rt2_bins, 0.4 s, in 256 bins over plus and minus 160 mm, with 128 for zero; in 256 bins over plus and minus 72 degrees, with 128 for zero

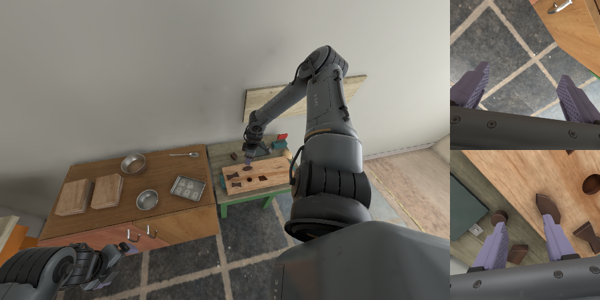R 210 -598 76, 1 -1 -100, -1 100 -1, 49. L 520 18 177, 3 -6 -100, -32 -95 4, 94. Base. Head -72 53. Camera 183 -71 829, 19 -58 -80, -95 -31 0

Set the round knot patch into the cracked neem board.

0 132 94 129 128 128 88 122 128 128 128 128 128 128 0 128 128 128 128 128
